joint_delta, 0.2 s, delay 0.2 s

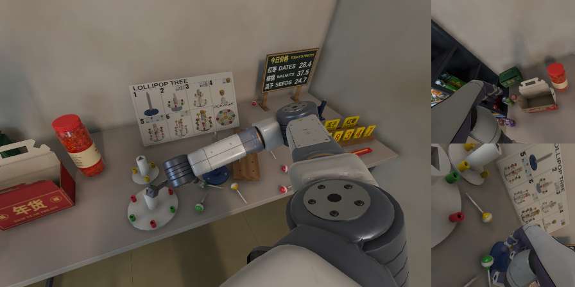R joints 61 61 -89 118 26 -99 79, 457 -372 58, -21 -42 -88, 90 -44 0, 23, tips 15 20 124, 15 73 125, 6 44 74, -10 40 66, -21 39 60. L joints 117 18 -74 68 77 -98 47, 623 80 547, 0 0 -100, -100 0 0, 96, tips 15 12 123, 21 -106 124, 4 -106 125, -13 -107 122, -28 -104 102. Torso joints 695. Base. Head -48 42. Camera 105 -63 633, 50 -56 -66, -75 -66 0

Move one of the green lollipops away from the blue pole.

R466496487469468537516499t500500500i500499500m499500500r500500500l500500500 B500500500 E501500
